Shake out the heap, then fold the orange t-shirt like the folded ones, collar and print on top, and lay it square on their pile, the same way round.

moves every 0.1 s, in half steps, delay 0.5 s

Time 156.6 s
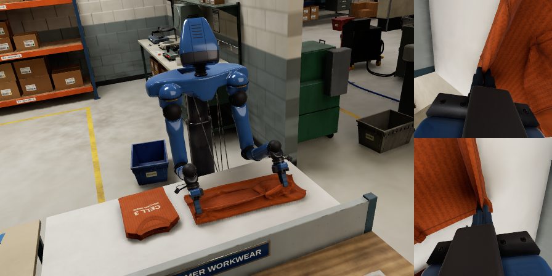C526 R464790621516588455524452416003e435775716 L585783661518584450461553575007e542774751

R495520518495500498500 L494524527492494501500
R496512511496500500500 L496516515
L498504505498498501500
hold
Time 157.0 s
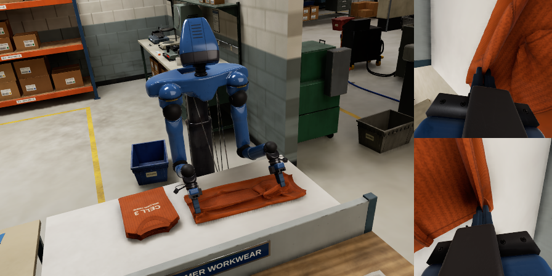C526 R462793626519584449523445419003e432777727 L583788668520581444455558568007e536777763

hold
hold
hold
hold
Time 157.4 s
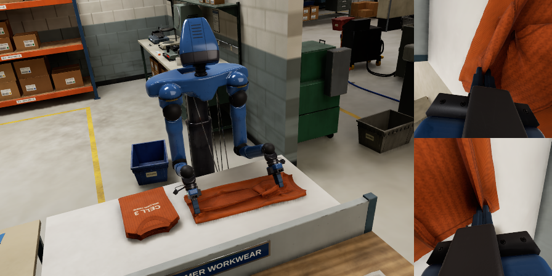C526 R462796629520582446522443421003e431777732 L582792671522579442453560564007e533777769

R500500500
hold
hold
hold
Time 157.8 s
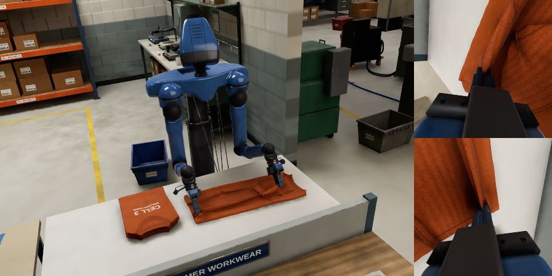C526 R462796629520582446522443421003e431777732 L582792671521579442452560564007e533777769

R500500500500500500526 L500498500500500500521
hold
R500498500
hold
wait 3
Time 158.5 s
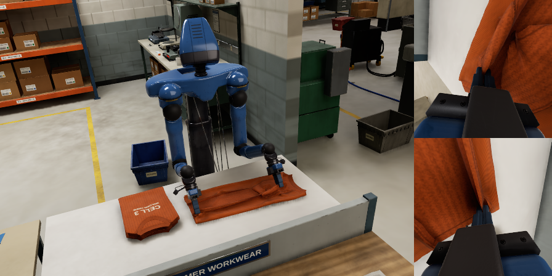C526 R462796629520582446522443421003e431777732 L582792671521579442452560564009e533777769

hold
hold
hold
hold
